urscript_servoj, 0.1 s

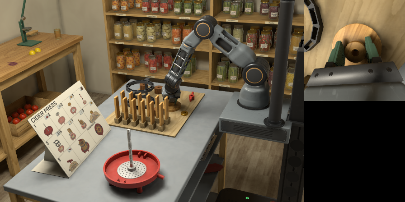R joints -2 45 111 -76 26 -51, 530 -64 48, 29 -42 -86, -83 -56 0, 46. Torso joints 591. Base. Camera -196 1665 971, 39 -81 -44, -91 -41 -5
servoj([-0.0347, 0.7797, 1.9382, -1.3255, 0.4562, -0.8974])
rq_move(129)
set_torso([0.591])
set_base([0.000, 0.000, 0.0000])

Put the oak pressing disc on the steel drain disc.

servoj([-0.0372, 0.7243, 1.9594, -1.2650, 0.4629, -0.9713])
rq_move(144)
